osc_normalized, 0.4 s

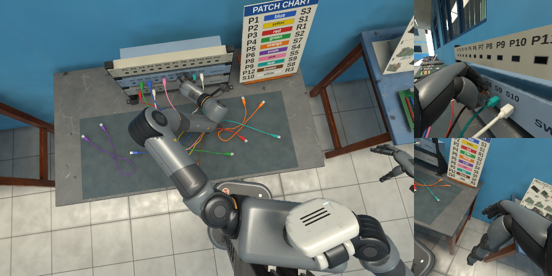R 309 -419 224, -7 29 -95, 98 18 -2, 96, tips 17 -13 122, 29 106 123, 6 107 125, -18 107 121. L 595 379 205, 71 27 -65, -5 -90 -43, 9, tips 17 -34 123, 24 -57 123, 6 -62 125, -14 -43 57. Base. Camera 129 238 1196, 21 3 -98, 11 -99 0

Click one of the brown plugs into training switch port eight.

[0.000, 0.000, 0.000, 0.000, 0.000, 0.000, -1.00, 0.000, 0.000, 0.000, 0.000, 0.000, 0.000, 0.000, 0.000, 0.000, 0.000, 0.000, 0.000, 0.000, 0.000, 0.000, 0.000, 0.000, 0.000, 0.47, 0.003, 0.030, 0.002, 0.002, -0.037, 0.006, 0.000, 0.000, 0.000, 0.001, 0.007, 0.045, 0.000, 0.000, 0.000]
